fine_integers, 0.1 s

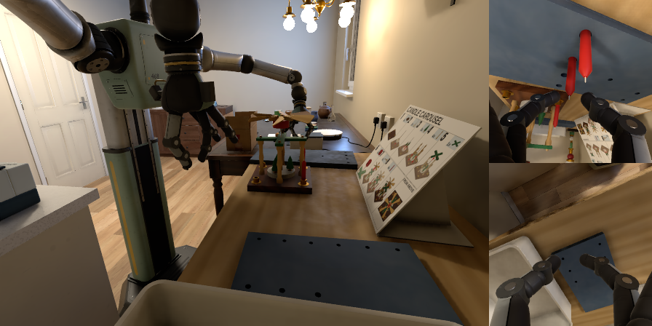R 522 -383 241, 0 1 -100, 10 99 1, 23, tips 0 -21 145, 23 102 129, 0 19 147, -23 102 129. L 541 422 107, 20 -53 -82, 92 40 -3, 25, tips 0 22 145, 23 -103 129, 0 -21 146, -23 -102 129. Base. Camera 802 -737 371, -42 85 -32, 90 43 -5
52234,-38270,24087,-1605,-31362,-226,2270,0,-2132,14524,2303,10229,12936,0,1907,14655,-2303,10228,12935,54069,42218,10656,14232,21896,-4806,2547,0,2248,14513,2303,-10262,12921,0,-2069,14633,-2303,-10243,12925,0,0,0

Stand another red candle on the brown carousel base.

52201,-38270,24107,-1606,-31351,-237,2259,0,-2112,14576,2303,10295,12950,0,1860,14686,-2303,10296,12952,54121,42002,10172,14216,21855,-4803,2577,0,2263,14504,2303,-10230,12938,0,-2080,14627,-2303,-10232,12937,21,-10,3
